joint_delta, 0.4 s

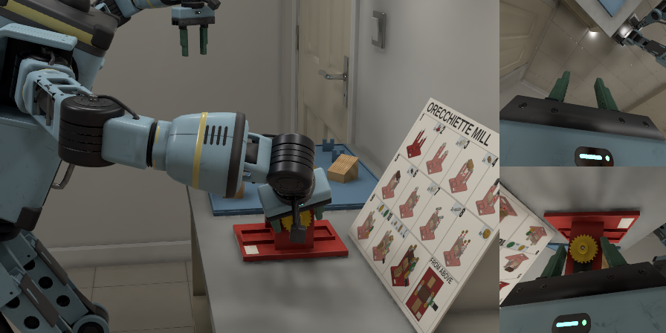R joints 101 74 -83 66 -44 80 68, 511 -492 81, 18 70 -69, -97 -1 -26, 64. L joints 148 77 -96 115 -72 110 -22, 384 401 254, 0 0 -100, -89 -45 -1, 47. Torso joints 421. Base. Camera 279 -1715 543, 12 95 -28, 99 -12 -1

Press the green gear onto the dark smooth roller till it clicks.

R542499531453474571451500 L500502500501500500499500
